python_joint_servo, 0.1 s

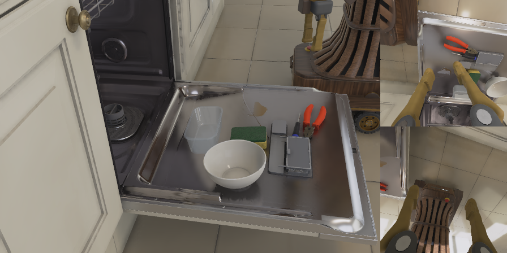R joints 107 7 63 93 106 66 -102, 430 10 328, 0 0 -100, 0 -100 0, 100. L joints 128 27 -21 134 -9 11 -3, 247 386 219, 0 0 -100, -38 93 0, 42. Torso joints 20. Camera 337 1472 687, 20 -79 -58, -98 -20 -5
right.servo_j([1.868, 0.128, 1.105, 1.624, 1.854, 1.143, -1.774])
right.gripper.move(0.100)
left.servo_j([2.240, 0.467, -0.367, 2.336, -0.153, 0.192, -0.046])
left.gripper.move(0.042)
torso.move(0.020)

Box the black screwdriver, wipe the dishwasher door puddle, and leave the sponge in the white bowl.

right.servo_j([1.868, 0.128, 1.105, 1.624, 1.854, 1.144, -1.774])
left.servo_j([2.181, 0.530, -0.346, 2.258, -0.080, 0.182, 0.027])
